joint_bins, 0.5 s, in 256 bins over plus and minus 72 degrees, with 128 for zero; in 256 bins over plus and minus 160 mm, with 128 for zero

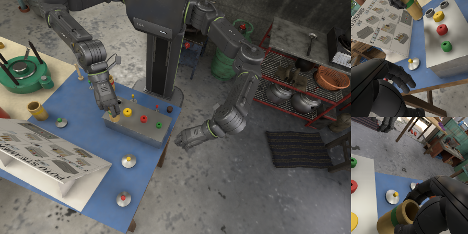R joints 99 20 -93 81 86 -56 19, 594 31 190, 0 0 -100, 71 71 0, 30, tips 13 18 104, 20 61 105, 5 61 105, -8 34 48, -18 34 44. L joints 93 52 -92 63 122 -71 -60, 605 320 152, 0 0 -100, -42 91 0, 32, tips 13 -17 105, 20 -62 105, 5 -62 105, -8 -34 56, -18 -33 50. Torso joints 636. Base. Camera 929 285 805, -53 -5 -84, -30 94 14

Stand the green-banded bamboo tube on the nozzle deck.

130 100 129 113 127 126 137 48 128 128 128 128 128 128 128 128 128 127 129 127 128 129 127 128 128 128 128 128 128 128 102 128 128 128 128 128 128 128 128 128 128 128 128 128 128 128 128 128 128 128
